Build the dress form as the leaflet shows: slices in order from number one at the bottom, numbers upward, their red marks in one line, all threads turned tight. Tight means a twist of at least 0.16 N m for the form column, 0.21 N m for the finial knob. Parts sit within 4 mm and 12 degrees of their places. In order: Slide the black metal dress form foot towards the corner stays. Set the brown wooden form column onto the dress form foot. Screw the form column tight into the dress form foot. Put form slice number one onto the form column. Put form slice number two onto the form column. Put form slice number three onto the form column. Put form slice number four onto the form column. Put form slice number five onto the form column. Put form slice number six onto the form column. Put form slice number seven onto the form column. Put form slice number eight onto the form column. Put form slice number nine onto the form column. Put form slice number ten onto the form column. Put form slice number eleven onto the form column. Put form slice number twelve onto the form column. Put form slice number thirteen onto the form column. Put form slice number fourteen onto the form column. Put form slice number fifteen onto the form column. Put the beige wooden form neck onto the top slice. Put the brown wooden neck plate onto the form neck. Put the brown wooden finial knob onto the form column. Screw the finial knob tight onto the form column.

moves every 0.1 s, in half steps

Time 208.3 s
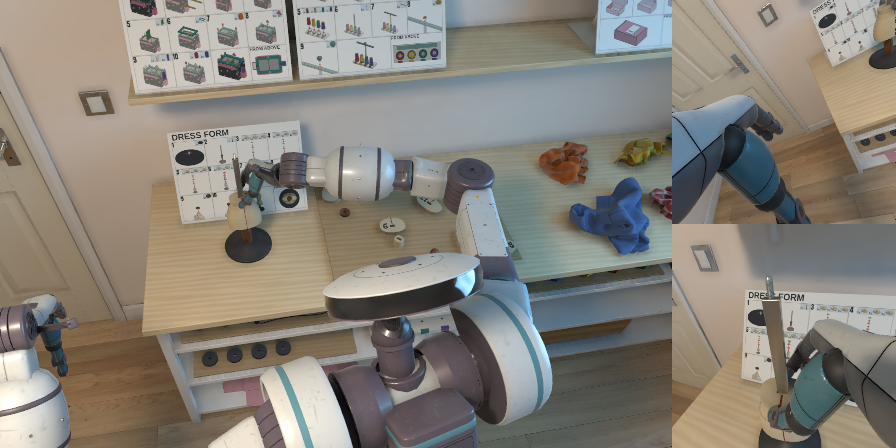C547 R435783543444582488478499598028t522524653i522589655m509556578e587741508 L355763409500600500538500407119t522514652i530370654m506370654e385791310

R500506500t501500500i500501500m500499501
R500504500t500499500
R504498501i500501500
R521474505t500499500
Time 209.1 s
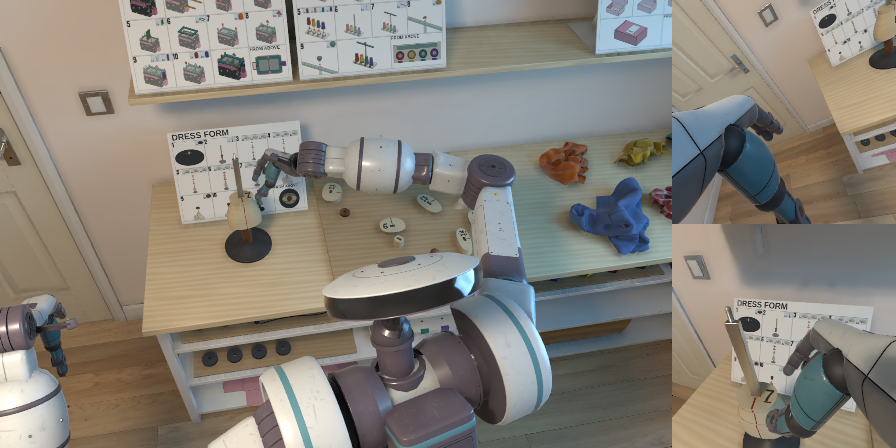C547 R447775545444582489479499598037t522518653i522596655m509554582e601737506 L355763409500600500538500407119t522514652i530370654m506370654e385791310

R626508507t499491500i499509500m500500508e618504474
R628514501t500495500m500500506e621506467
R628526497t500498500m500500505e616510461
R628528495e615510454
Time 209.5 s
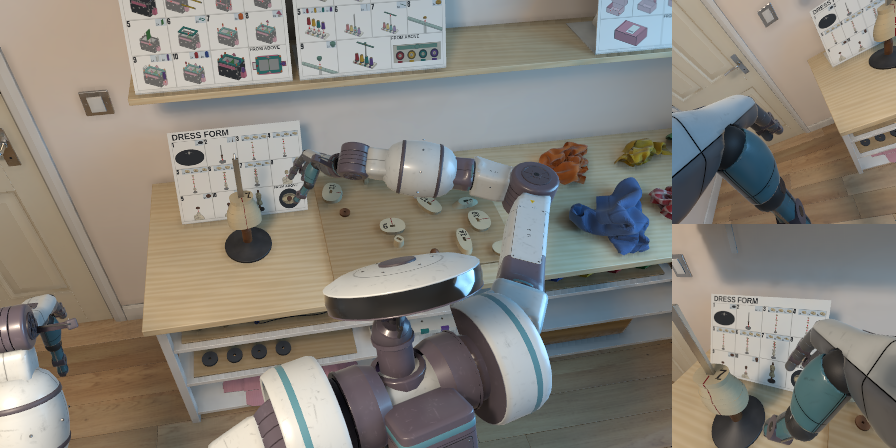C547 R477778547444582489479498598052t521509653i521607655m509554591e626739500 L355763409500600500538500407119t522514652i530370654m506370654e385791311

R629528493e613508447
R631530493e611508440
R631530493e609506433
R629530493498498499500e602506429
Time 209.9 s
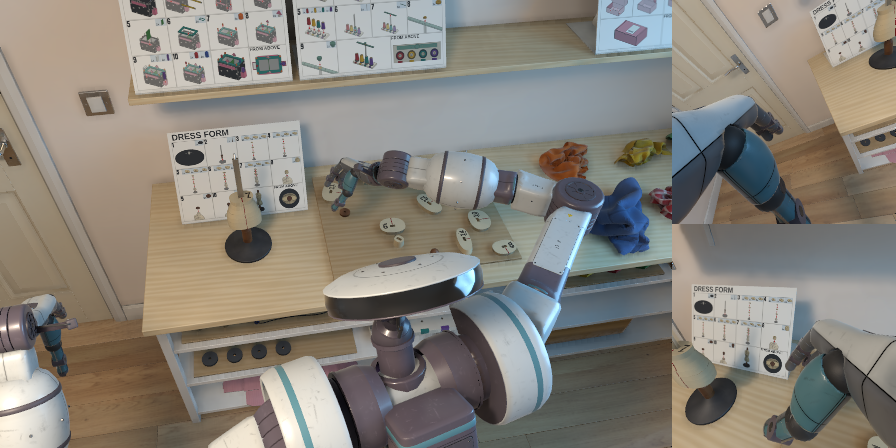C547 R504784545444582489479498598052t521509653i521607655m509554593e650740487 L355763409500600500538500407119t522514652i530370654m506370654e385791310

R628528495e597502425
R628526495e589498422
R628528495e587498417
R628528495e579498415
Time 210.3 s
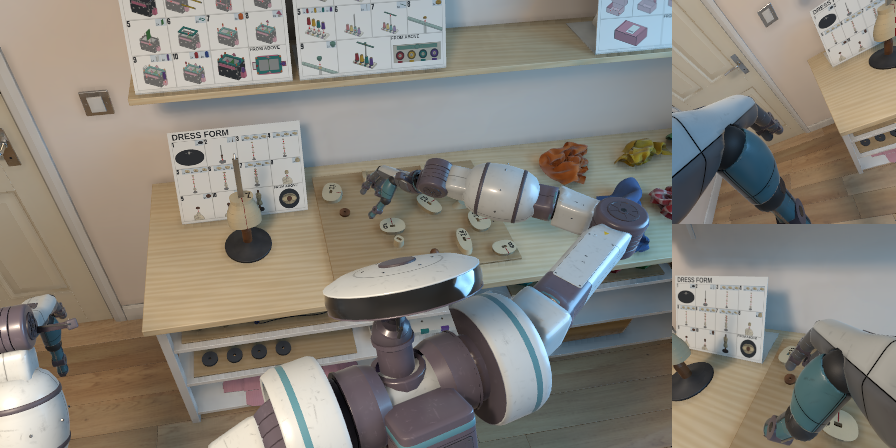C547 R531789544444582489478499598052t521509653i521607655m509554593e670740470 L355763409500600500538500407119t522514652i530370654m506370654e384791311

R628528495e574496413
R629528493
R629528493
R629530493
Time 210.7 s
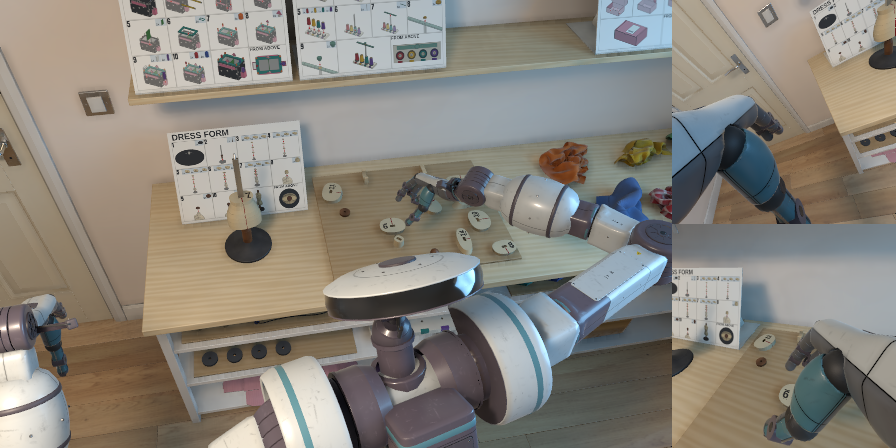C547 R558795542444582489478499598052t521509653i521607655m509554593e685740451 L355763409500600500538500407119t522514652i530370654m506370654e385791310

R628528495
R628528495
R628528495500498500500
R628528495e531492432
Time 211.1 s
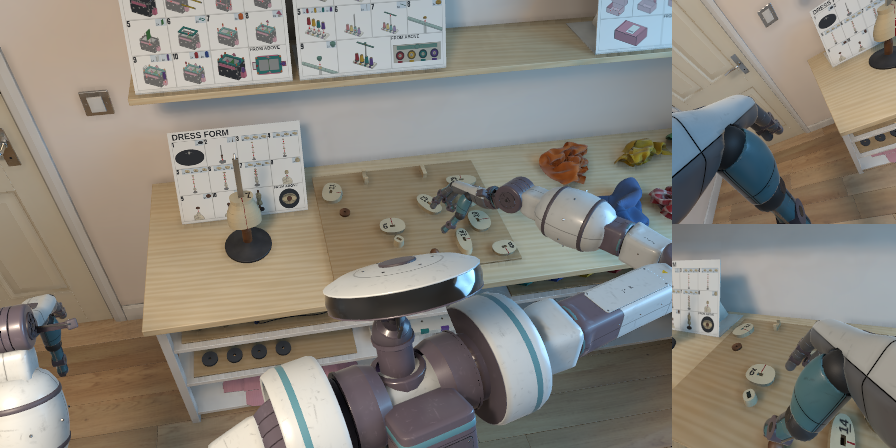C547 R581801541444582489478499598052t521509653i521607655m509554593e693737434 L355763409500600500538500407119t522514652i530370654m506370654e385791310

R628528495e525496437
R628528495e522502442
R628528495499500497500
R629530493
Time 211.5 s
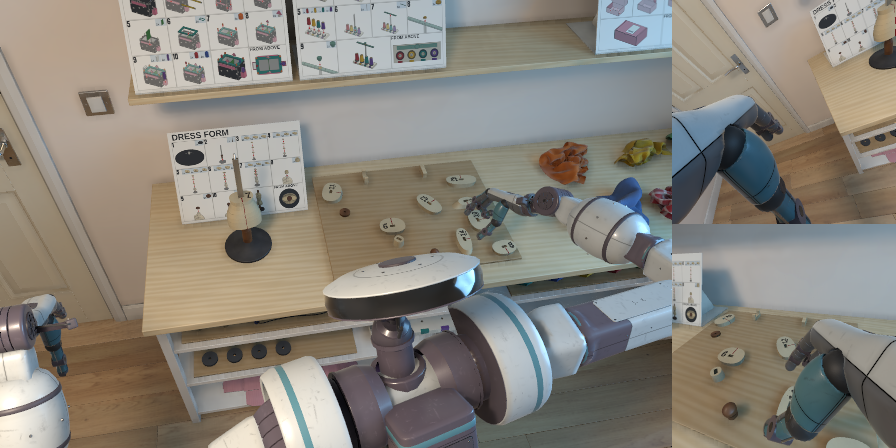C547 R612807540444582488477498597052t521509653i521607655m509554593e698737422 L355763409500600500538500407119t522514652i530370654m506370654e385791310

R629530493
R627530494
R618534493
R588548496e503516492
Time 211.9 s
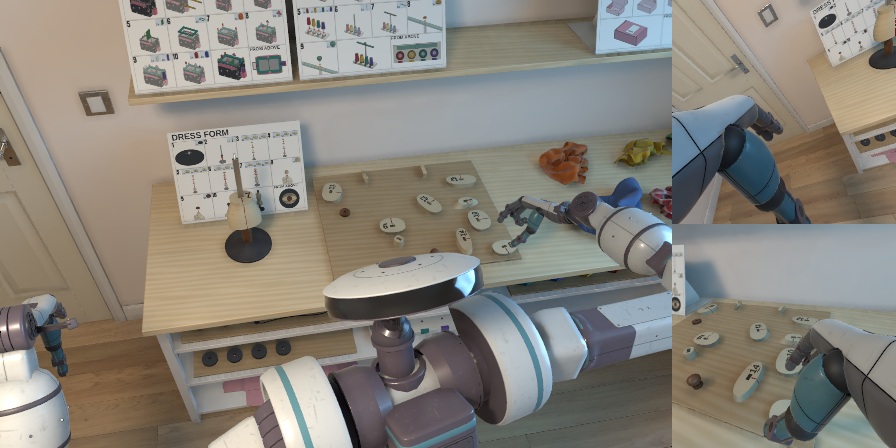C547 R635812539444582488477498597052t521509653i521607655m509554593e700738414 L355763409500600500538500407119t522514652i530370654m506370654e385791310

R549560498
R519544500
hold
hold
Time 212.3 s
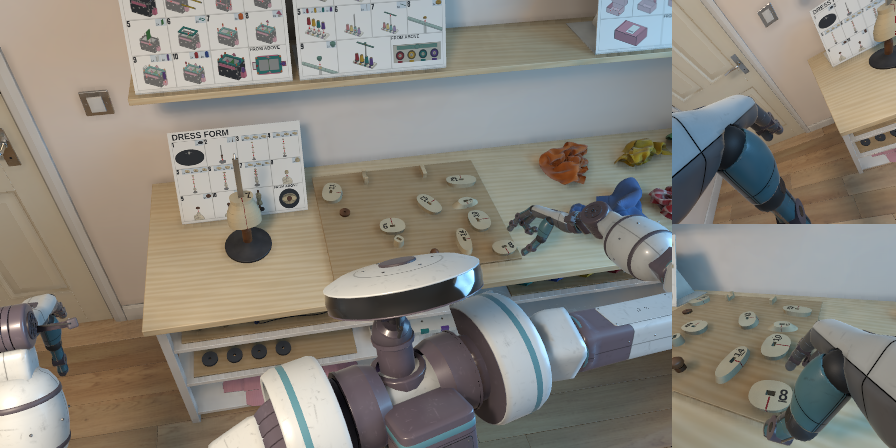C547 R645822539444582488477499597052t521509653i521607655m509554593e700740415 L355763409500600500538500407119t522514652i530370654m506370654e384791311

hold
hold
hold
R482518504500498500500t500504500i500499500
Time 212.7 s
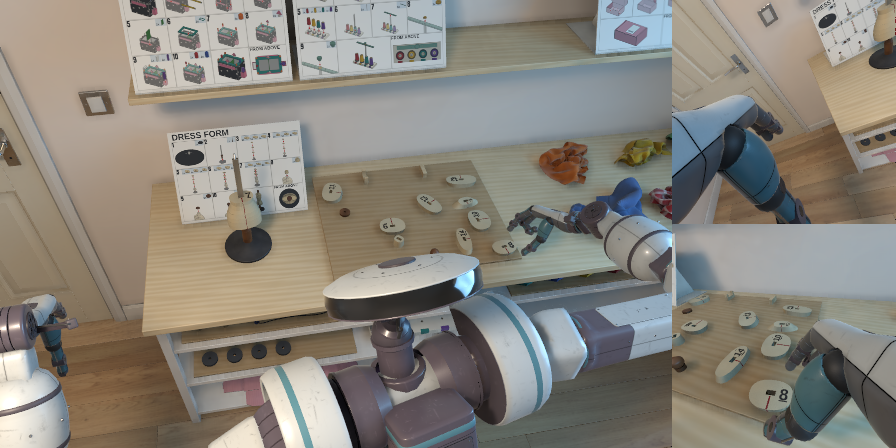C547 R645822538444582488477499597052t521509653i521607655m509554593e700740415 L355763409500600500538500407119t522514652i530370654m506370654e384791310

R465534505t500505500i500497500
R462540506500498500500t500505500
R473536506t500504500i500497500
R485526501t500504500i500497500
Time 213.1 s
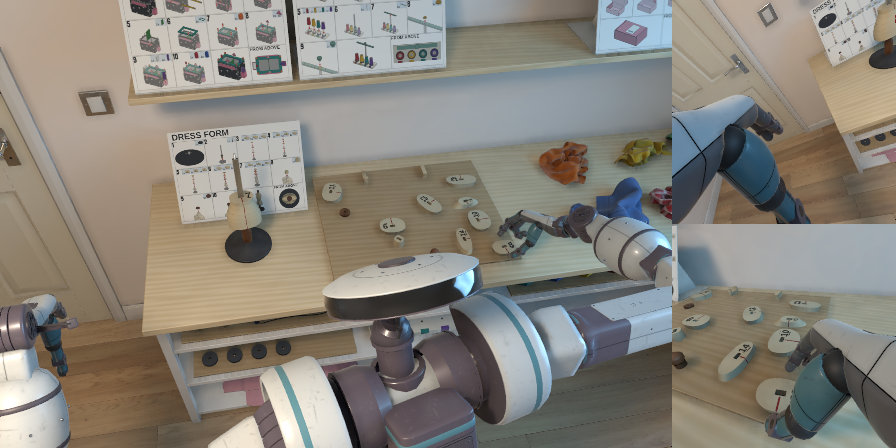C547 R638829540444582487476499597045t521514653i521604655m509554593e698740420 L355763409500600500538500407119t522514652i530370654m506370654e384791310

R494514500t500504500i500496500
R498506499500500500500t500504500
R500502500t500504500i500496500
Ri500495500
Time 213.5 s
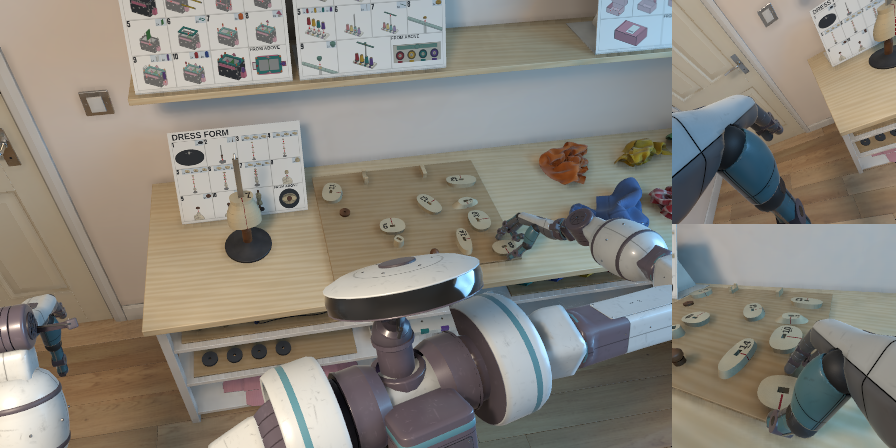C547 R637831540444582487476499597038t521518653i521600655m509554593e698741422 L355763409500600500538500407119t522514652i530370654m506370654e384791310

Rt500503500i500495500
Rt500503500i500494500
Rt500504500i501494500
Rt500504500i501493500
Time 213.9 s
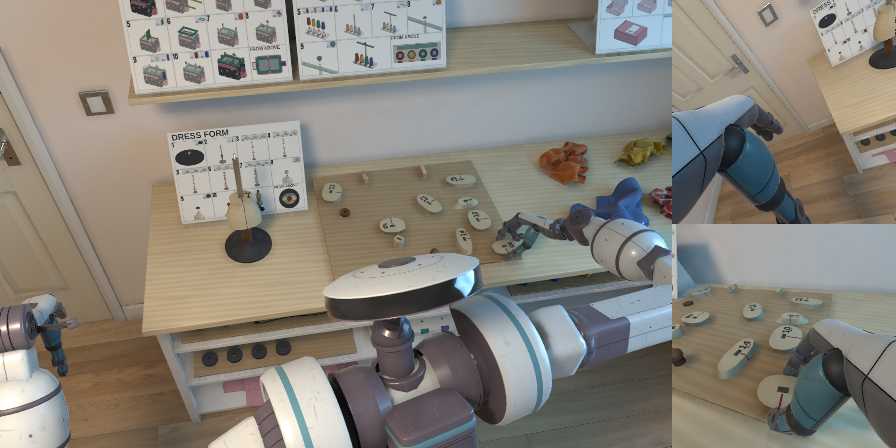C547 R638831540444582487476499597033t521521653i521594655m509554593e698741421 L355763409500600500538500407119t522514652i530370654m506370654e384791310

Rt501503499i501496499
Rt501508499i501491499m500500497
Rt501514498i501487498m500499496
R500494500t501515498i502486498
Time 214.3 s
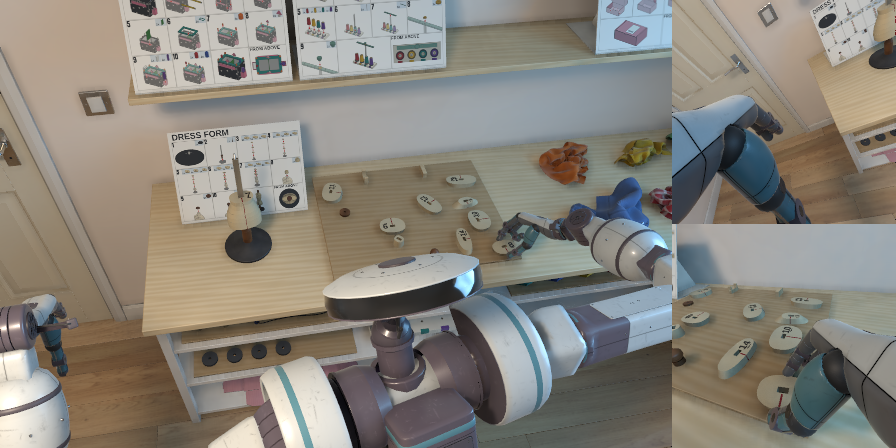C547 R638831540444582487476499597031t521522653i522592655m509554590e698741421 L355763409500600500538500407119t522514652i530370654m506370654e384791311

R498462499t501516497i502485497m500500496
R491428501m500500496
R466410501t501516498m500500496
R434412501t501515498m500500496
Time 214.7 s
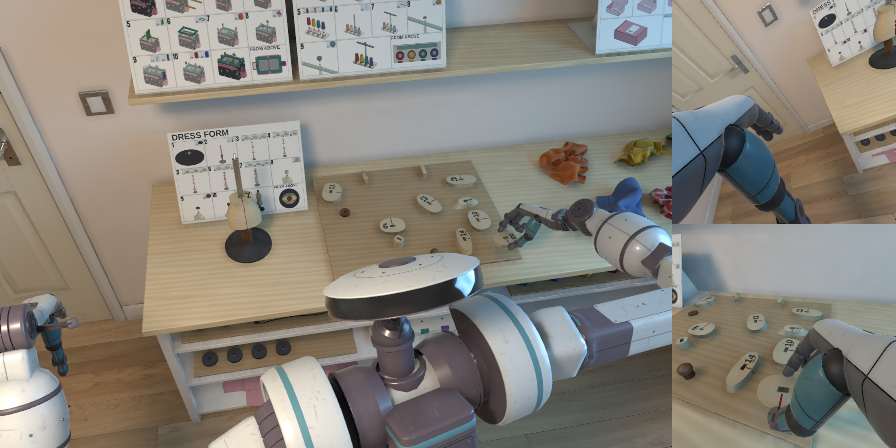C547 R636821540444582487476499597030t521522653i522592655m509554586e699739418 L355763409500600500538500407119t522514652i530370654m506370654e384791311

R404426504e499496510
R386440506m500500496
R379446508499498502500
R379450503
